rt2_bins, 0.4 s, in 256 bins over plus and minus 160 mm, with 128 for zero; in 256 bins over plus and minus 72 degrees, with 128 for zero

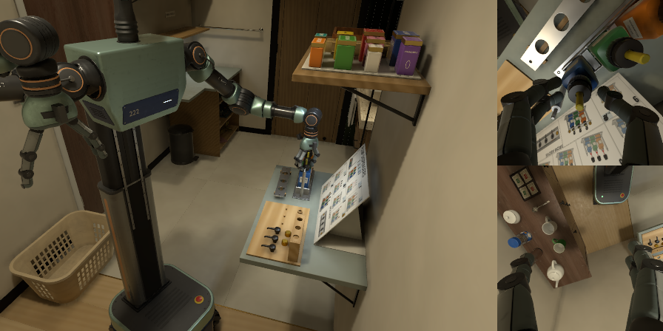R 331 -395 551, 0 0 -100, 0 100 0, 126, tips 0 -75 146, 12 74 147, -12 74 147. L 456 557 148, 0 0 -100, 45 90 0, 49, tips 0 33 146, 12 -33 147, -12 -31 147. Base. Camera 940 -649 882, -48 72 -51, 82 57 3

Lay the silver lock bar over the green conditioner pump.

0 128 128 128 128 128 128 0 128 128 128 128 128 128 128 128 128 127 129 138 128 128 128 147 128 128 128 128 128 128 128 128 128 128 128 128
